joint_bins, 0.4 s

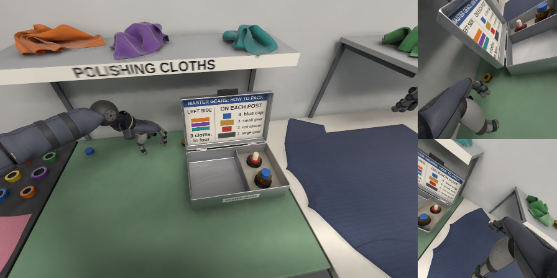R joints 28 89 8 114 89 -89 24, 428 -434 339, 0 0 -100, 100 0 0, 96, tips 15 -12 123, 21 106 124, 4 106 125, -13 107 122, -28 104 102. L joints 78 49 -87 85 92 -48 -15, 618 208 76, 0 0 -100, -68 74 0, 59, tips 15 -10 125, 24 -84 126, 7 -84 125, -10 -40 66, -21 -39 59. Torso joints 652. Head 0 43. Camera 133 0 569, 73 0 -68, 0 -100 0

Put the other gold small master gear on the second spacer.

128 128 128 128 128 128 128 255 128 128 128 128 128 128 128 128 128 128 128 128 128 128 128 121 91 142 65 158 112 61 157 128 128 128 128 128 128 128 128 128 128 128 128 128 128 128 128 128 128
